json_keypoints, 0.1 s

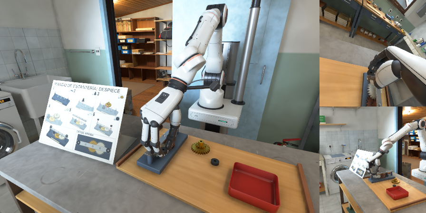R 713 -4 975, 0 1 -100, 93 -38 0, 20, tips 22 45 176, 34 86 178, 8 86 178, -14 61 80, -31 60 73. Base. Camera 1104 210 1306, -80 -46 -38, -49 87 -2
{"arm": {"points": [713.3, -4.8, 1094.9, 695.1, 3.8, 975.0, 731.7, -11.0, 974.8], "thumb": [21.5, 45.0, 175.8], "index": [34.0, 85.6, 177.9], "middle": [8.4, 86.2, 177.8], "ring": [-14.1, 60.8, 79.5], "little": [-31.3, 59.7, 72.5]}, "base": [0.0, 0.0, 0.000]}

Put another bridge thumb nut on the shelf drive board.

{"arm": {"points": [711.9, 29.9, 1077.3, 701.5, 37.9, 957.4, 722.5, 24.5, 957.3], "thumb": [23.3, 60.9, 170.9], "index": [32.1, 78.3, 175.4], "middle": [8.0, 77.7, 174.7], "ring": [-14.2, 61.6, 79.0], "little": [-30.8, 59.6, 72.5]}, "base": [0.1, -0.1, 0.000]}
